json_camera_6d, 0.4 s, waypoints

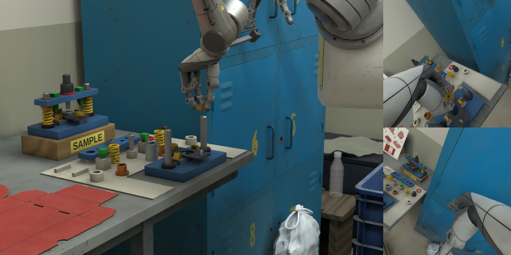R 211 -289 1754, 8 99 10, -84 1 54, 104, tips 9 -10 133, 25 112 135, 7 113 135, -11 113 131. L 24 -57 1506, 2 97 26, 65 19 -74, 17, tips 16 -33 134, 26 -66 135, 7 -68 135, -11 -47 60. Camera 466, -1 -97 -25
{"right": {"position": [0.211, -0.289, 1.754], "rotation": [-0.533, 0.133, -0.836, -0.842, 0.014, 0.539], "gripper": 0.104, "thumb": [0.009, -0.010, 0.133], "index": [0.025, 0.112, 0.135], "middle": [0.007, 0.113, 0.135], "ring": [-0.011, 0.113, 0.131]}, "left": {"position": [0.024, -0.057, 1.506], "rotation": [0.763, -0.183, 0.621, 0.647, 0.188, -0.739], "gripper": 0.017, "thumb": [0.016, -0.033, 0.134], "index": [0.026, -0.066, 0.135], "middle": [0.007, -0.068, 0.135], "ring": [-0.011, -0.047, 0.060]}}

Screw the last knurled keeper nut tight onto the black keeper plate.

{"right": {"position": [0.210, -0.289, 1.754], "rotation": [-0.533, 0.133, -0.836, -0.842, 0.014, 0.539], "gripper": 0.104, "thumb": [0.009, -0.010, 0.133], "index": [0.025, 0.112, 0.135], "middle": [0.007, 0.113, 0.135], "ring": [-0.011, 0.113, 0.131]}, "left": {"position": [0.022, -0.002, 1.481], "rotation": [0.435, -0.228, 0.871, 0.900, 0.101, -0.424], "gripper": 0.003, "thumb": [0.016, -0.047, 0.130], "index": [0.025, -0.058, 0.133], "middle": [0.007, -0.061, 0.132], "ring": [-0.011, -0.047, 0.060]}}
